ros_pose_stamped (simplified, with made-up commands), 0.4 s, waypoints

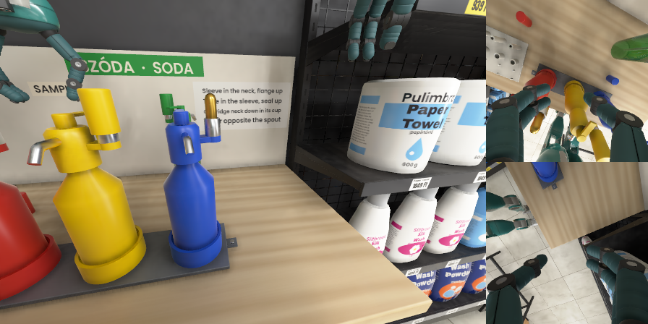R 497 -194 366, 0 1 -100, 98 -18 0, 59, tips 0 -39 145, 12 38 147, -12 37 147. L 522 331 301, 0 0 -100, 51 -86 0, 50, tips 0 34 145, 12 -33 146, -12 -33 147. Base. Camera 201 -1 300, 93 -1 -37, -1 -100 0
right_pose: {position: {x: 0.4968, y: -0.1936, z: 0.3663}, orientation: {x: -0.769, y: -0.639, z: -0.004, w: 0.005}}
right_gripper: {position: 0.0593}
right_thumb: {thumb_x: 0.0000, thumb_y: -0.0388, thumb_z: 0.1453}
right_index: {index_x: 0.0115, index_y: 0.0378, index_z: 0.1468}
right_middle: {middle_x: -0.0115, middle_y: 0.0374, middle_z: 0.1466}
left_pose: {position: {x: 0.5221, y: 0.3314, z: 0.3009}, orientation: {x: -0.964, y: -0.267, z: 0.001, w: 0.002}}
left_gripper: {position: 0.0497}
left_thumb: {thumb_x: 0.0000, thumb_y: 0.0338, thumb_z: 0.1453}
left_index: {index_x: 0.0115, index_y: -0.0331, index_z: 0.1461}
left_middle: {middle_x: -0.0115, middle_y: -0.0328, middle_z: 0.1467}
base: {forward: 0.0000, left: 0.0000, turn_left: 0.000}

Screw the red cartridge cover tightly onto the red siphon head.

right_pose: {position: {x: 0.4968, y: -0.1936, z: 0.3662}, orientation: {x: -0.769, y: -0.640, z: -0.004, w: 0.006}}
right_gripper: {position: 0.0597}
right_thumb: {thumb_x: 0.0000, thumb_y: -0.0388, thumb_z: 0.1454}
right_index: {index_x: 0.0115, index_y: 0.0373, index_z: 0.1466}
right_middle: {middle_x: -0.0115, middle_y: 0.0378, middle_z: 0.1466}
left_pose: {position: {x: 0.5221, y: 0.3313, z: 0.3011}, orientation: {x: -0.964, y: -0.267, z: 0.001, w: 0.002}}
left_gripper: {position: 0.0503}
left_index: {index_x: 0.0115, index_y: -0.0335, index_z: 0.1462}
left_middle: {middle_x: -0.0115, middle_y: -0.0331, middle_z: 0.1467}
base: {forward: 0.0062, left: 0.0121, turn_left: -0.011}
